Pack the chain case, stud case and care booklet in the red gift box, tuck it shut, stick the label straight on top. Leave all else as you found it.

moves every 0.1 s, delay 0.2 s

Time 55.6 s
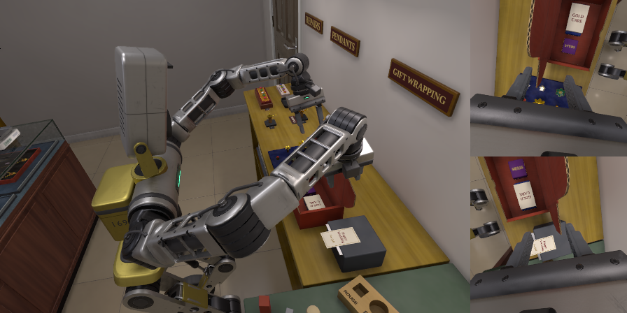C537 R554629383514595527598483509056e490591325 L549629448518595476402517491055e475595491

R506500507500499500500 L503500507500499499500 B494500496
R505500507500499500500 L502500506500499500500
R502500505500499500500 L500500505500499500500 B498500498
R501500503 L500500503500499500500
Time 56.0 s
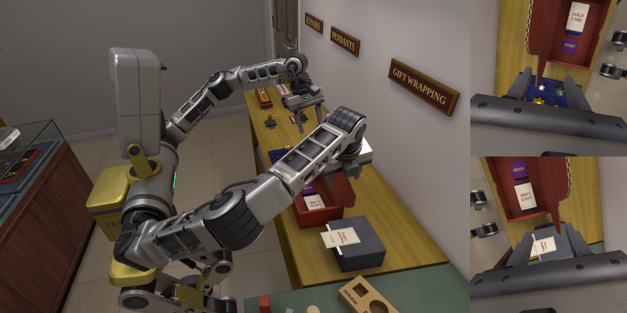C537 R554629384514595527598483509056e488592329 L548629449519595476402517491055e474596490

R500500502 L499500502
R500500502500499500500 L499499501
L500500501
hold
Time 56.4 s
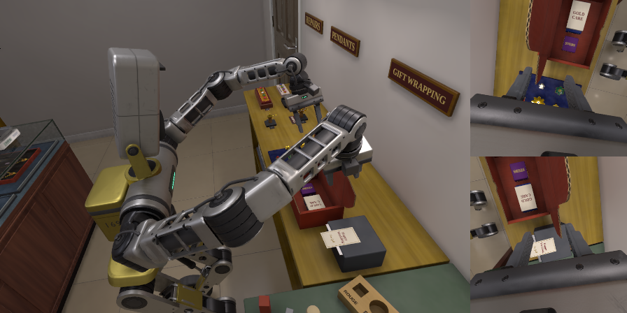C537 R554628385514595527598483510056e488592331 L548629450519595476402517490055e473596490

hold
R501506502 L501507499
R502513505 L503514497
R504520507 L505520496
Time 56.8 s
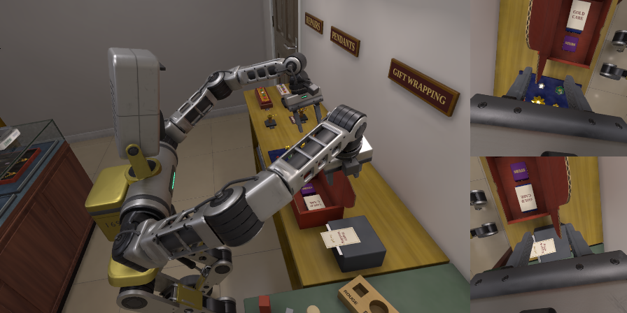C537 R554629386513595527598483511056e488592331 L548629450519595476402517490055e473596490

R504521507500500499460 L505522496500500500460
R502516505500500499460 L504515497500500500460
R501508502500501500460 L501507498500499500460
R500503501501503500482 L500502499500497500474
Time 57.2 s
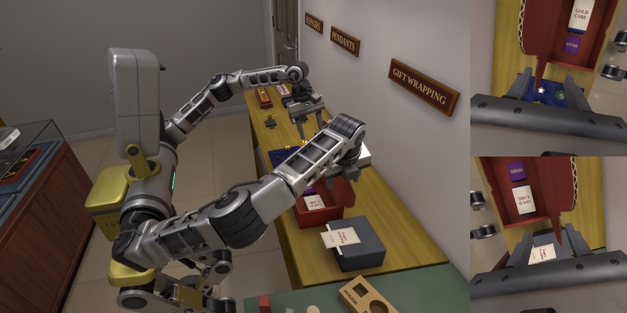C537 R555636388514595527598483511048e490595332 L549636448519595476402517490055e474599491

R499501501501505500500 L499501500499495500500
R498500500502510500500 L498500500498490499500
R497500500503515500500 L497500499497485499500
R497500500503518500500 L497500499496482499500
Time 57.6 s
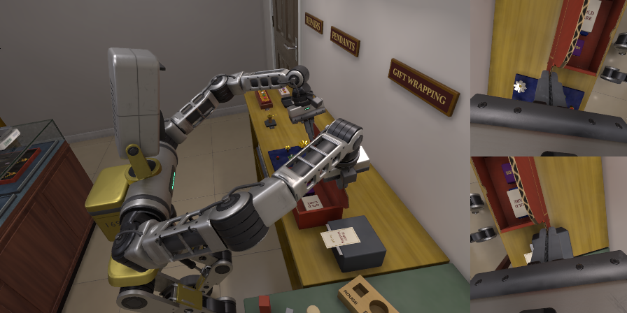C537 R556638389515595527598483506002e490595331 L549638448520595476402517486002e474599491

R497500500504519500500 L497500498496481499500
R497500500504519501500 L497500498496481500500
R497500501504519501500 L497500498496481500500
R497501502504519500500e493489498 L497501498496480499500
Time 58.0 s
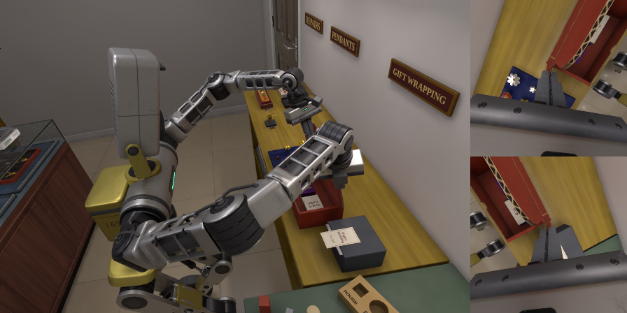C537 R554638389522594527597483481002e488593327 L548638448527594478409517461002e471598495

R496501502504519500500 L497501498496480499500
R496500502504519501500 L497500497496481500500e494490499
R497500502503520501500 L498500497496481500500
R498500502503520501500 L498500497497481500500
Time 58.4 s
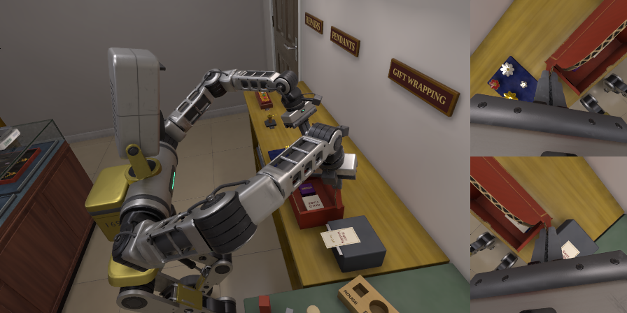C537 R553639389529593525587485454002e485589326 L547639447533593482425515436002e469595497

R497501502503519501500 L498500497497481499500
R497501503504519500500 L498501497496480499500
R497501503504519500500 L498501496496480499500
R497500503504519500500 L498500497497481499500
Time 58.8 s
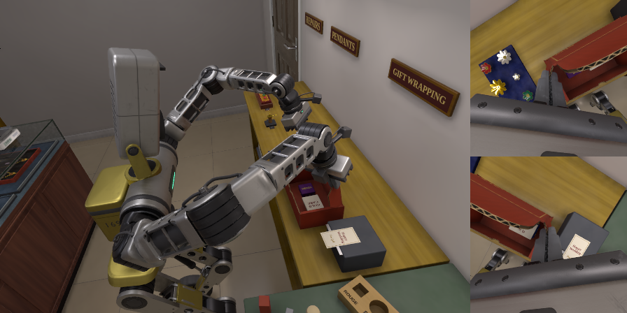C537 R552639390534592520571489430002e482585328 L546639446538592488446511417002e467591495

R497500503504519500500e498495505 L498500496497481499500
R497501503504519499500 L498501496496481498500
R497502503504519498500 L498502496496481497500
R496502503504519497500e498497504 L497502496496481496500
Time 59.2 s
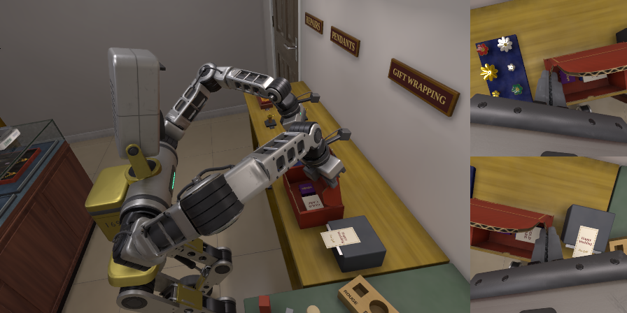C537 R550639392540591514548493412002e481582330 L545639444542591495472507404002e466588493

R495502503505519496500e498498502 L496502496496482495500
R494503502506517495500e496495502 L494503496496483493500
R492504502506515492500e496496499 L493504496497485490500
R490506501505512489500e496498495 L491506497498488487500
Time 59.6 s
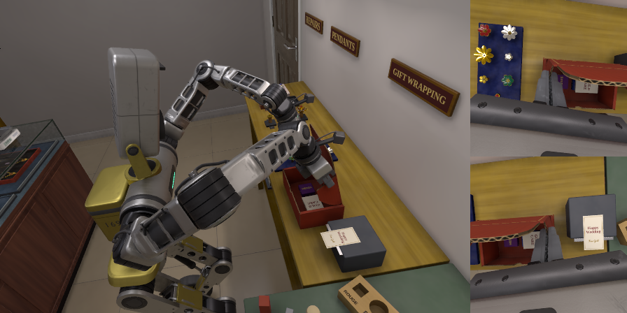C537 R549640393547588508521497402002e479580332 L544640442548588502500502400002e465584490

R489508500505508487500e497499493 L489508497499492485500
R487510499504504484500e499502490 L488510498501497483500e495501509
R487512498503501482500e501503492 L487512499502499482500e502512515
R488514498502500482500e504505496 L488513499503500481500e504512510
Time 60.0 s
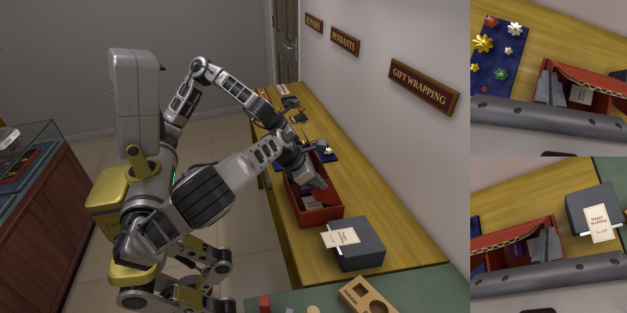C537 R545642394563578505504503400002e477578330 L540642441562578509517497402002e461580489

R489514497501500482500e510512498 L489513499503501481500
R491513497501499483500e513514501 L491513499503501483500
R493512498501499485500e512511506 L493512500503501485518
R495509500501500490500e508507507 L495508500502500490500
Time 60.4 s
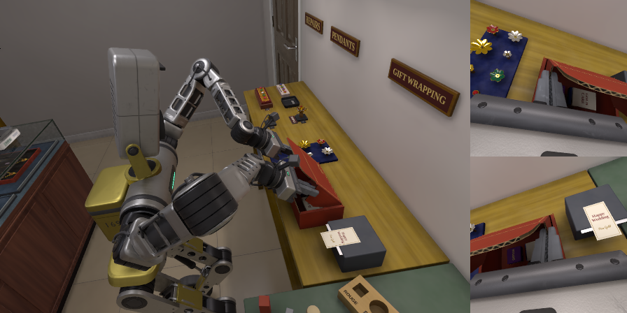C537 R539647393582557506505504400002e479581328 L534647440582557510515496401002e462584493

R497505500501500495500e504504504 L497504499500500495500
L499501499500500498500
hold
hold
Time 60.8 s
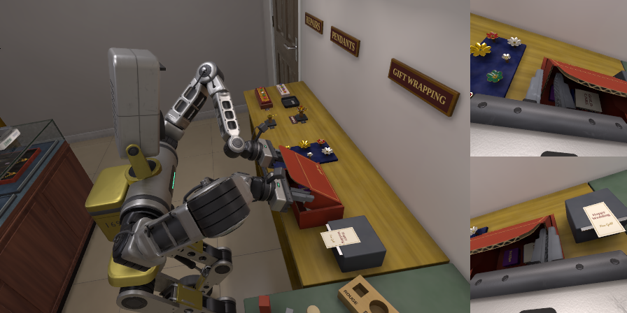C537 R537651393590542508507504400002e483585330 L532651440590543511514496401020e466587492

hold
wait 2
L497498500
L492496502500501501500
L489494509499504503500e483503524
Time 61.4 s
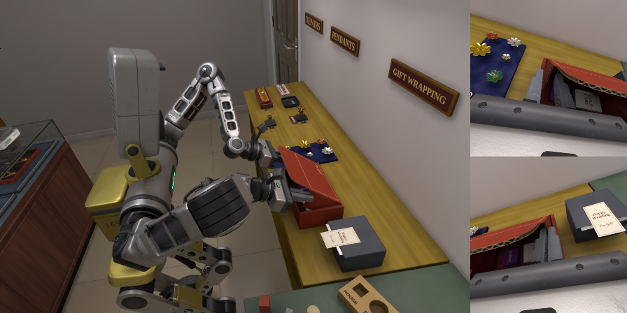C537 R536651393590542508507504400002e483585330 L531651440590542511514496401020e466587492

L489493516498507506500e472511541
L495493523496510509500e463521551
L503493525495513511500e459529551
L514492524494514512500e466529538
